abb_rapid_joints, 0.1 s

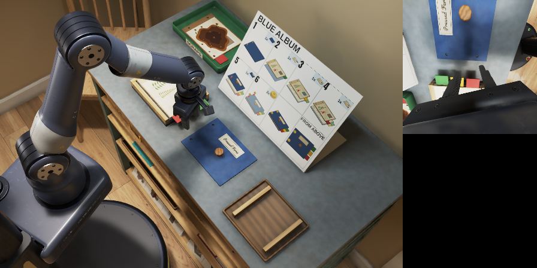R joints 30 35 95 0 49 61, 432 -209 75, 1 0 -100, -100 1 -1, 45. Torso joints 518. Base. Camera -197 -645 1196, 45 29 -84, 52 -85 -1
MoveAbsJ [29.6,35.4,94.6,0.4,49.4,61.0], vmax, fine, tool0;
g_MoveTo 45.1;
Set_torso [518.4];
Set_base [0.0,0.0,0.0];

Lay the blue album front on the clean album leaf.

MoveAbsJ [35.3,37.8,90.5,-0.1,51.0,32.6], vmax, fine, tool0;
Set_base [-0.1,0.0,0.0];
